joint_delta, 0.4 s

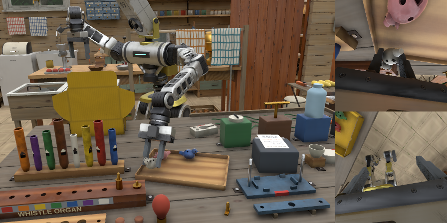R joints 145 50 -113 111 -52 98 -123, 345 -209 315, 0 0 -100, 0 -100 0, 110. L joints 89 47 -111 47 -84 43 -163, 646 486 41, 50 13 -86, -25 97 0, 35. Torso joints 375. Base. Camera 1270 1005 469, -77 -56 -30, -58 81 -2

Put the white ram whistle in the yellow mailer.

R499501499503498497501500 L630550460614474590565495 T502 B500500500
